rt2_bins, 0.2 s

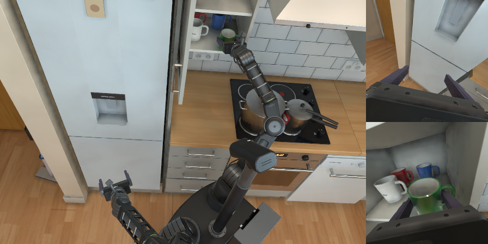R 557 -605 1406, 79 -51 -34, -54 -84 0, 78. L 458 239 1074, 74 -34 -57, -37 -93 7, 110. Camera -149 543 2419, 37 -47 -80, -70 -71 9

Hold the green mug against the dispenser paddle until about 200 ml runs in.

0 128 128 133 128 128 128 96 128 128 128 128 128 128 0
